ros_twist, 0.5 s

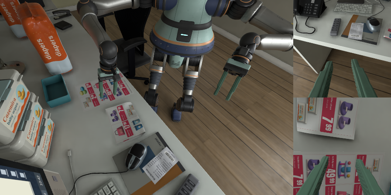R 484 -315 63, 14 -10 -98, 59 -79 17, 52. L 494 166 188, 73 -29 -61, -37 -93 -1, 35. Camera 944 -69 645, -63 -8 -77, -18 98 4

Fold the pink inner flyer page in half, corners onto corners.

right_twist: {linear: {x: -0.105, y: -0.073, z: -0.029}, angular: {x: 0.15, y: 0.20, z: 0.03}}
right_gripper: {position: 0.080}
left_twist: {linear: {x: 0.000, y: 0.000, z: 0.000}, angular: {x: 0.00, y: 0.00, z: 0.00}}
left_gripper: {position: 0.035}
